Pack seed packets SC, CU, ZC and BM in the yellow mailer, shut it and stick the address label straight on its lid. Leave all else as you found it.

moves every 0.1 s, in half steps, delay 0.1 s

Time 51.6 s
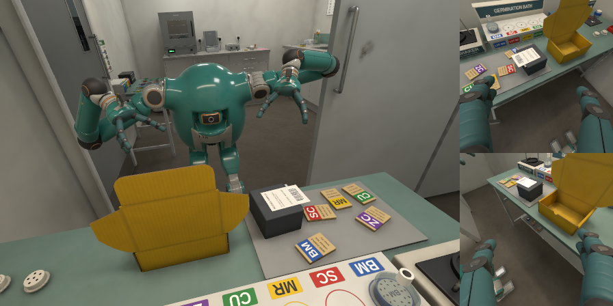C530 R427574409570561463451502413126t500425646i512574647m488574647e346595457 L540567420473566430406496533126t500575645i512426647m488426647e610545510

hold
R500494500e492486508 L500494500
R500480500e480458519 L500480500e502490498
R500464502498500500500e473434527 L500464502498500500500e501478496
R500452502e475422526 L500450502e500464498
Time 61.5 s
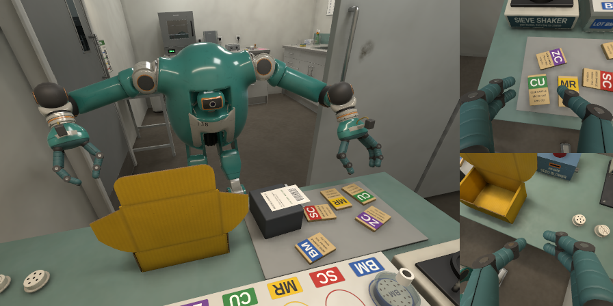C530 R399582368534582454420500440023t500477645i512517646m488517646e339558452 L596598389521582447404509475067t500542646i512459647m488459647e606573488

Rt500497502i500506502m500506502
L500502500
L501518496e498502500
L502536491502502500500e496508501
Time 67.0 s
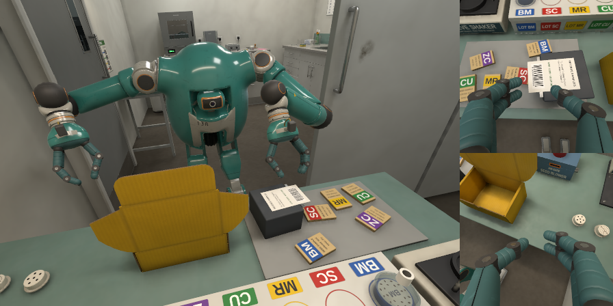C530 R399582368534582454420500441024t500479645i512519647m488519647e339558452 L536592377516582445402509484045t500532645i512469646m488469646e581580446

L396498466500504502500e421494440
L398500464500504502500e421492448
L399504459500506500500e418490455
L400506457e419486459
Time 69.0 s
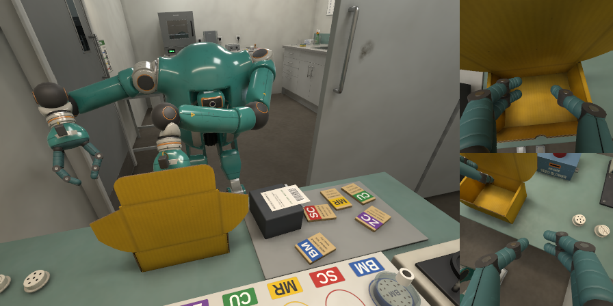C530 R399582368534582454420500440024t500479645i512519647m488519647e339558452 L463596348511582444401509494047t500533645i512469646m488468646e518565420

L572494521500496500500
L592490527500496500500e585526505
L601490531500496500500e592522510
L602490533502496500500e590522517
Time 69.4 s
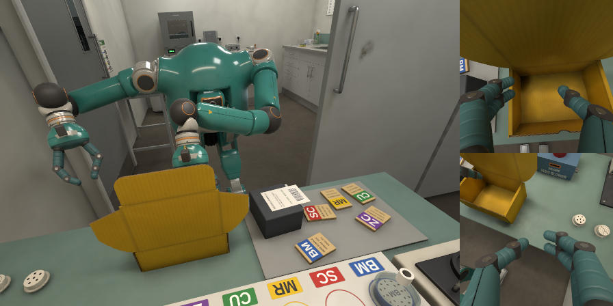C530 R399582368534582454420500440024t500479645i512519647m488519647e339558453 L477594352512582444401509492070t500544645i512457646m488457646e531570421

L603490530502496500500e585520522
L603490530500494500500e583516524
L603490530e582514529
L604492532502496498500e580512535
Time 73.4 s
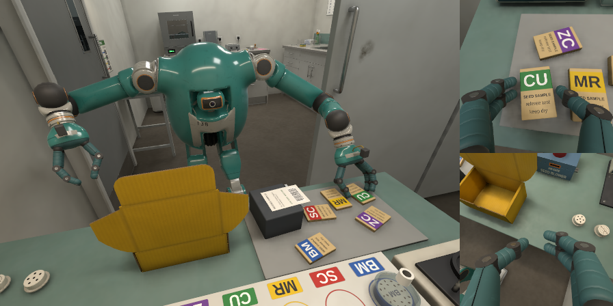C530 R398582368534582454420500440024t500479645i512519647m488519647e339558453 L597620386521582447403509475061t500540645i512462646m488462646e602581489

Lt500496500i500504500m500504500
L502508502502500500500t500495500i500505500m500505500
L500508502502502500500
Li500505500m500505500
Lt500495500
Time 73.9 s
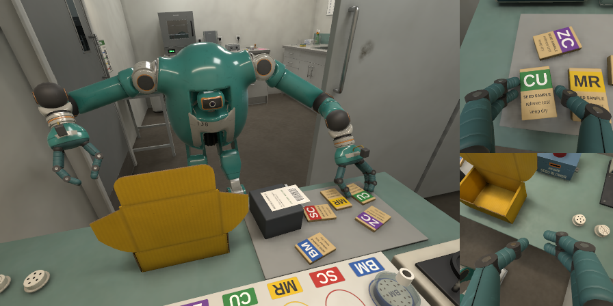C530 R398582368534582454420500440024t500479645i512519647m488519647e339558453 L597620386521582446403509476056t500538645i512467646m488463646e602581489

hold
Li500501500m500505500
L502508502t500495500
Lm500501500
Lt500499500
Lt500496500i500503500m500504500
Lt500492499i500506499m500507499
Li500506499
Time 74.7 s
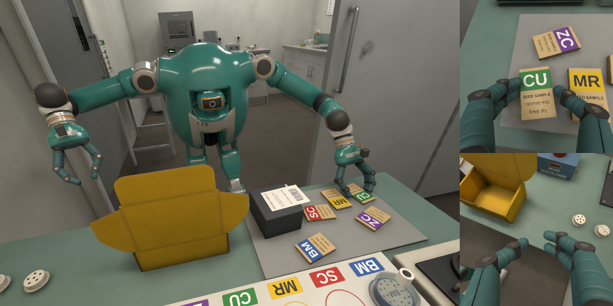C530 R398582368534582454420500440024t500479645i512519647m488519647e339558453 L597620386521582446403509476053t500537645i512469646m488463647e602581489

Lt500492499m500508499
L500506502t500493499i500504500m500508500
L500504502
hold
Lt500496499
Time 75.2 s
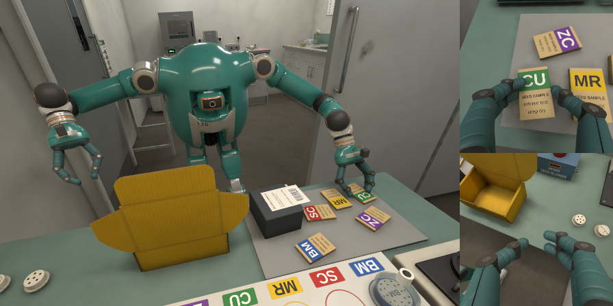C530 R399582368534582454420500440024t500479645i512519647m488519647e339558453 L597620386521582447403510476044t500532645i512477646m488465647e602581489

Lt500497499i500499500m500506499
Lt500498500i500498500
Lt500499500m500505499
Li500498501
Lt500499500m500504500
L498498500i500499500m500505500
L498492500
L500484500
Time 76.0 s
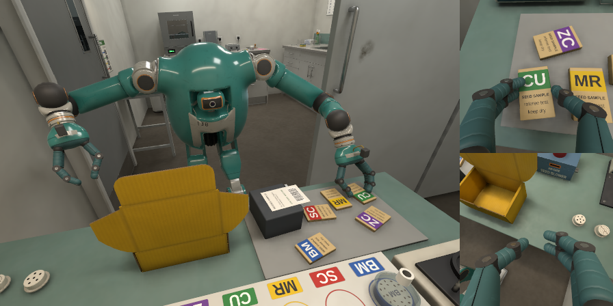C530 R399582368534582454420500440024t500479645i512519647m488519647e339558452 L597620386521582447403509477046t500533645i512475647m488465647e602581489

L502478500t500497500
L500474500t500496499i500501500
L500474500m500505499
L500484500
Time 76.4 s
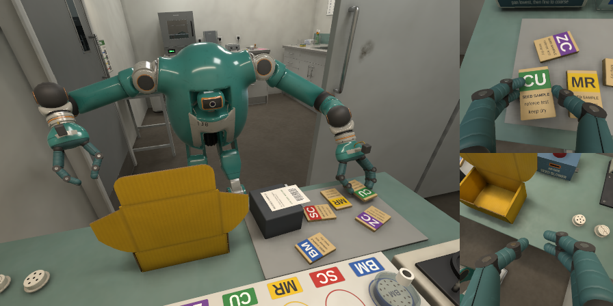C530 R399582368534582454420500440024t500479645i512519647m488519647e339558452 L597616386521582447403509476046t500533646i512475646m488466647e603579489

L500494500t500497500
Lm500504499
Lt500498500i500499500
L496500499m500503500
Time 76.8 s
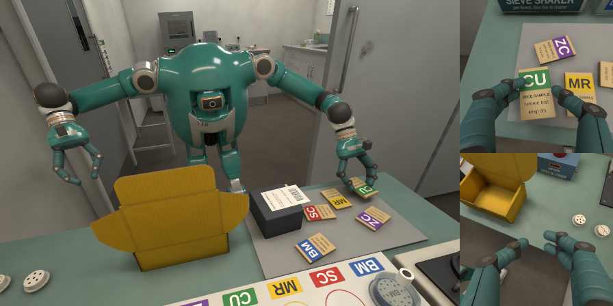C530 R399582368534582454420500440024t500479645i512519647m488519647e339558452 L597613386521582447403509476045t500533646i512475646m488466647e603578488

L479492499
L458484495500502500500t500498500e498498482
L430474491e492502465
L409464488500504500500t500497499m500504499e484508448
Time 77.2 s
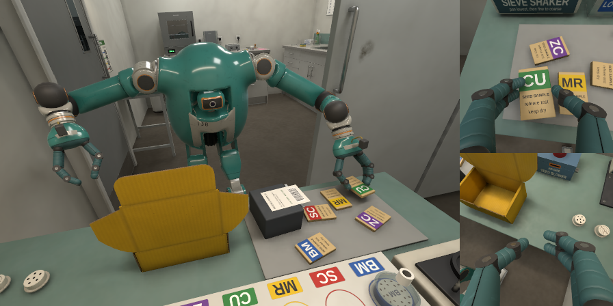C530 R399582368534582454420500440024t500479645i512519647m488519647e339558453 L592612386521582447403509477046t500533646i512475646m488465647e603578486

L398462486e478512437
L397460486500504502500t500498499e472510430
L397460486500504502500t500497500e467510425
L398462486500504500500t500496500i500501500m500505500e460508421
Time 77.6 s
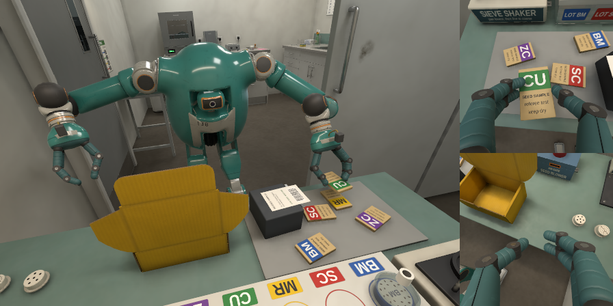C530 R399582368534582454420500441024t500479645i512519647m488519647e339558452 L568602382519582446402509480046t500533645i512475646m488465646e597581469

L396464484500504500500e453506416
L396464482500504502500t500495499e444502414
L395472480502504502500t500497499e436500416
L396476476502504500500t500498499i500499500m500505499e431496419
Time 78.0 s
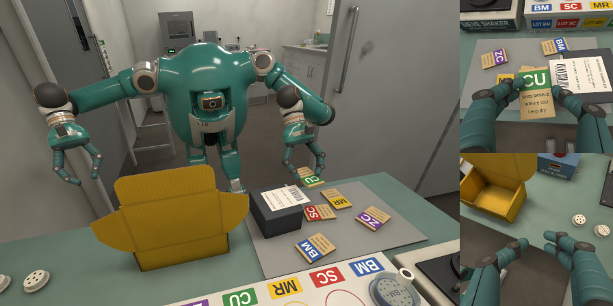C530 R399582368534582454420500440024t500479645i512519647m488519647e339558452 L549595380517582446402509482045t500533646i512475646m488465647e588581455

L395482472500504500500m500504499e426494424
L395486468500504502500t500499500e421492432
L394492466500504502500t500497500e419490438
L396496464500506500500t500496500i500501500m500505500e418488447
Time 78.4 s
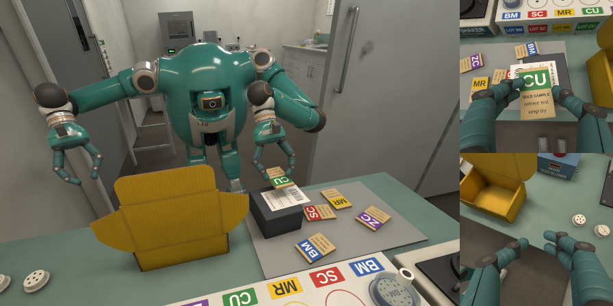C530 R399582368534582454420500441024t500479645i512519647m488519647e339558452 L523590373516582446402509485046t500533645i512475646m488466647e567579435

L397502460t500495499e418488453
L398506457498504502500e417484459
L400510455498504502500t500497499m500505499e418484465
L400512455500504500500t500498500i500499500m500505499e415480470
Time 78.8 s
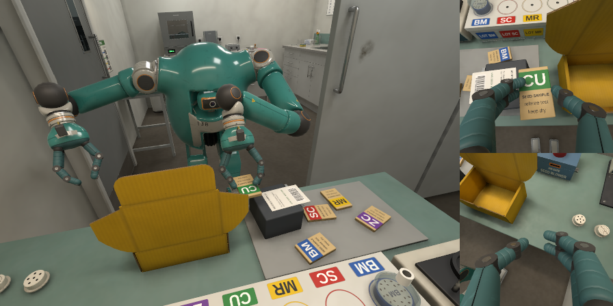C530 R399582368534582454420500441024t500479645i512519647m488519647e339558452 L503591365514582445401509488045t500532645i512475646m488465647e553577428

L400514455500504500500t500499500m500504499e414478474
L400512455498506500500e414474480
L402514454e411472485
L406512457500504502500e411466489
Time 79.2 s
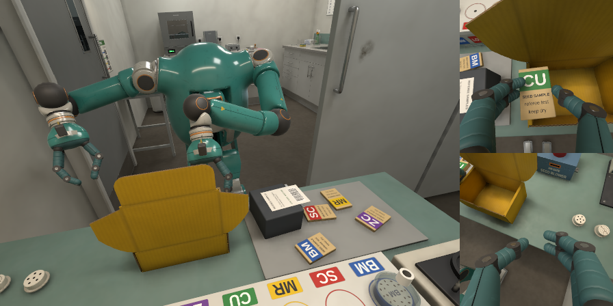C530 R399582368534582454420500441024t500479645i512519647m488519647e339558452 L478594354513582445401510491046t500533646i512475646m488466647e529570421

L425512466500504502500t500496499i500501500m500504499
L447506475m500505499
L475504487
hold
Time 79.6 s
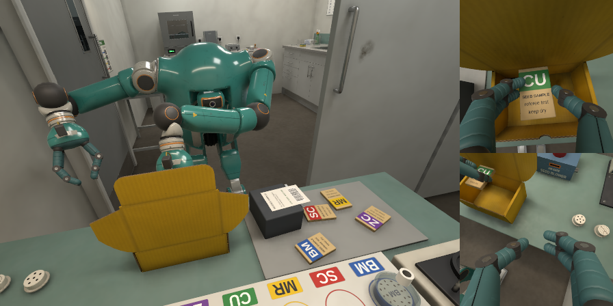C530 R399582368534582454420500440024t500479645i512519647m488519647e339558452 L463596347512582445401509493045t500533645i512475646m488465647e516565421

hold
Lt500497500m500504500
L500502500t500498500i500499500
L500518498
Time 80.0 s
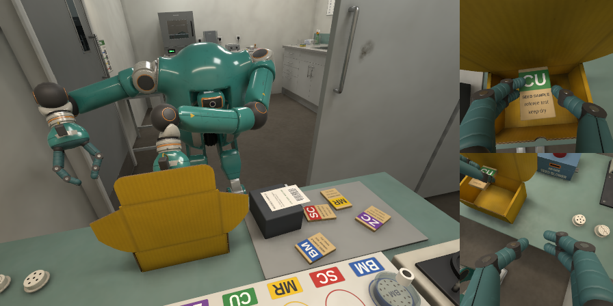C530 R399582368534582454420500440024t500479645i512519647m488519647e339558452 L463596347511582444401509493045t500533645i512475646m488465647e516565421

L502536498498502500500
L503554497
L505564497m500503499
L502568498
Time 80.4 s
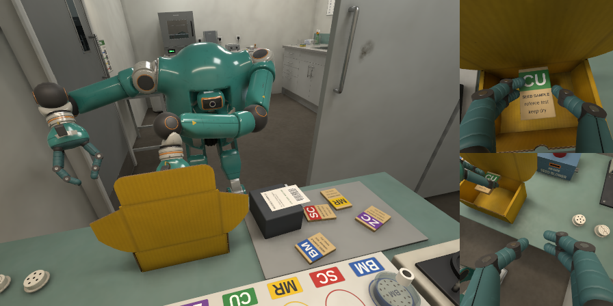C530 R399582368534582454420500440024t500479645i512519647m488519647e339558452 L463603346511582444401509494046t500533646i512475646m488465647e517569422

L500562500500502498500e498518511
L500548500m500504499e499512506
L500532500500500500500t500496499i500501500m500505500
L500526502
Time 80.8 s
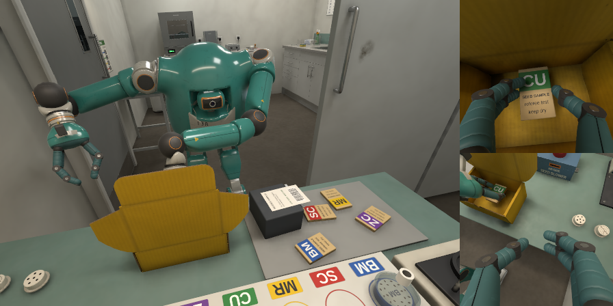C530 R399582368534582454420500440024t500479645i512519647m488519647e339558453 L464617346511582443401510494046t500533646i512475646m488465646e516574425

L500518500t500497500m500504500
L500510500t500499500m500502500
Lt500501500i500498500m500500499
L500500500t500503500i500497500m500498499
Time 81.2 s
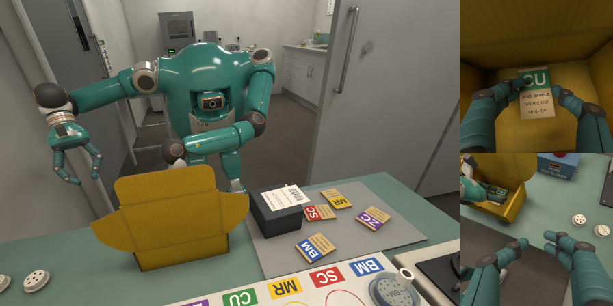C530 R399582368534582454420500440024t500479645i512519647m488519647e339558452 L464620346511582444401509494046t500533646i512475646m488465647e516575425

Lt500504500i500495500m500497500
Lt500505500i500495500m500495500
Li500490500m500497500
Lm500500501
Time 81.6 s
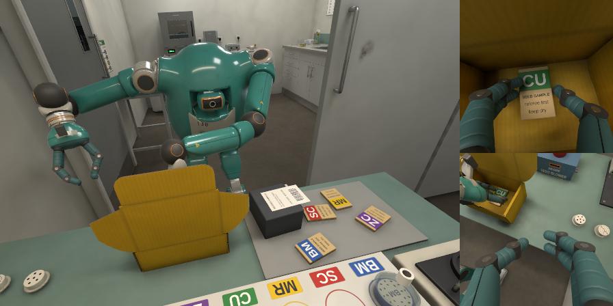C530 R399582368534582454420500440024t500479645i512519647m488519647e339558452 L464620346511582444401509494053t500537646i512471646m488462646e516575425

Lm500501500
hold
hold
hold
L500484500t500505500i500494501m500496500
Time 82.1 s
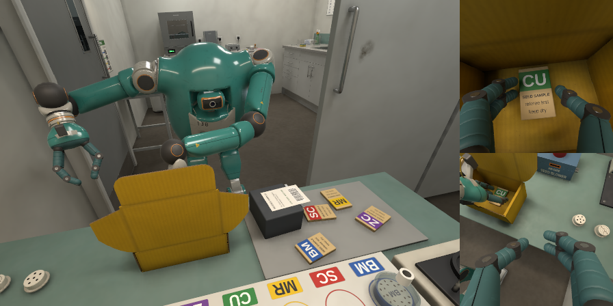C530 R399582368534582454420500440024t500479645i512519647m488519647e339558452 L464620346511582444401509494059t500539646i512463646m488462646e516575425

L500466500
L499444504i500496500
L500426508t500503500i500497500m500496500
L509410514t500511500i500489500m500488500e518468482
